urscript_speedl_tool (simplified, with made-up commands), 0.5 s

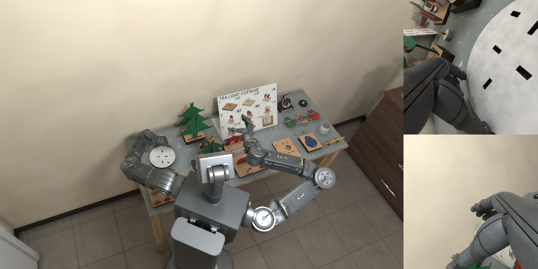R 217 1081 870, -72 20 67, 67 -5 74, 81, tips 13 -10 103, 18 89 104, 3 90 105, -11 90 102, -24 88 86. L -161 1621 1085, -2 96 27, -100 0 -7, 59, tips 13 10 103, 12 -87 104, 5 -36 63, -9 -33 56, -18 -33 50. Base. Camera 2436, 4 80 59, 100 -5 0

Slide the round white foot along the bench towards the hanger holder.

right: speedl(in_tool([0.000, 0.000, 0.000, 0.00, 0.00, 0.00]), a=5)
right: rq_move(0)
right: set_thumb([0.000, 0.000, 0.000])
right: set_index([0.000, 0.000, 0.000])
right: set_middle([0.000, 0.000, 0.000])
right: set_ring([0.000, 0.000, 0.000])
right: set_little([0.000, 0.000, 0.000])
left: speedl(in_tool([0.068, -0.042, -0.018, 0.14, -0.01, 0.51]), a=5)
left: rq_move(67)
left: set_thumb([0.000, 0.000, 0.000])
left: set_index([0.000, 0.000, 0.000])
left: set_middle([0.000, 0.000, 0.000])
left: set_ring([0.000, 0.000, 0.000])
left: set_little([0.000, 0.000, 0.000])
set_base([0.000, 0.000, 0.000])
